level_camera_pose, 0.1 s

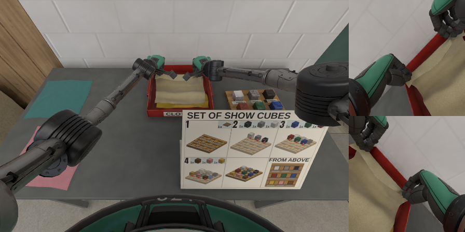R 109 525 623, 2 93 36, -26 -34 90, 0, tips 16 40 123, 21 55 124, 4 53 125, -13 50 122, -27 52 109. L -68 521 624, 0 94 35, -25 34 -91, 0, tips 13 -41 124, 21 -49 125, 3 -50 125, -13 -47 122, -27 -49 109. Base. Head 0 54. Camera 620, 0 82 58, 100 0 0
R527631406502593536474466590000t500500500i500500500m500500500r500500500l500500500 L483630406500594535475534409000t500500500i500500500m500500500r500500500l500500500 B500500500 E500500

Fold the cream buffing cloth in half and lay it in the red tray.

R528633402502596529474473593000t500504498i499498499m500500499 L483632402500596528475527407000t502490497i499504498m500503498r500499500 E499500
